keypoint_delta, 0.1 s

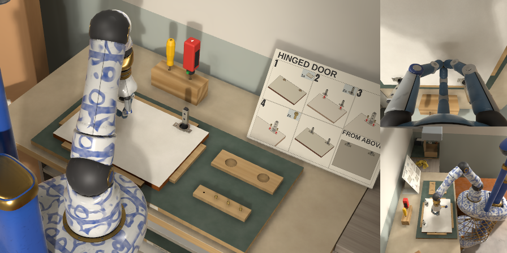R -153 1311 1471, 0 100 -1, -47 1 88, 4, tips 0 -10 146, 8 4 146, -10 5 146. Base. Camera 1411, 3 68 73, 100 -4 0

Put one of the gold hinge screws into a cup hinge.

R461506541497501506501500499t500506497i492496495m508496495
